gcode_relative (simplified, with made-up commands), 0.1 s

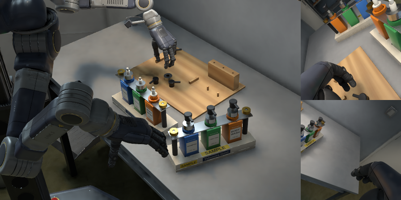R 271 -521 384, 0 0 -100, 98 20 0, 96, tips 15 -12 123, 21 106 124, 4 106 125, -13 107 122, -28 104 102. L 480 210 120, -1 0 -100, -45 89 0, 42, tips 15 -18 124, 24 -75 125, 6 -76 126, -10 -40 66, -22 -39 60. Base. Camera 212 -1287 1160, 10 77 -63, 98 -19 -7

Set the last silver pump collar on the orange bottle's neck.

T2 G91 G1 X5.6 Y7.6 Z-8.2 A0.0 B-0.3 C6.2 S42.1
